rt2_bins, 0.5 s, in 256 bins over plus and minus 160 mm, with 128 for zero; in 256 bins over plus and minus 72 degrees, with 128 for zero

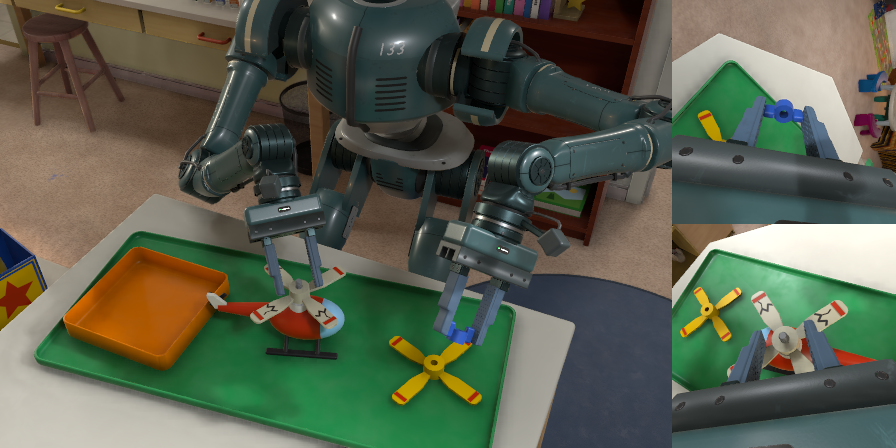R 524 85 120, 54 49 -68, 66 -75 -1, 46. L 577 339 191, 70 -8 -71, 47 -71 53, 42. Base. Camera 1170 477 848, -69 -35 -64, -43 90 -3

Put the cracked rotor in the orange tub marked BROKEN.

0 128 128 127 128 128 128 200 128 128 128 128 128 128 165 128 128 128
